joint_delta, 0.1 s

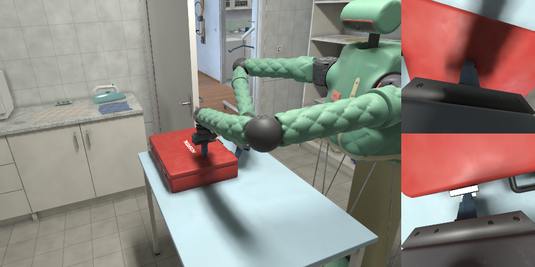R joints 85 62 -118 137 -137 65 78, 542 -244 54, 33 6 -94, 17 -99 0, 0. L joints 86 6 -101 88 87 -78 2, 712 -220 118, -1 0 -100, 99 17 -1, 0. Torso joints 726. Base. Camera 957 1034 808, -16 -90 -41, -98 20 -4

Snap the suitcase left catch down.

R502500501499504500498500 L490497493493495507497501 T498 B500500500
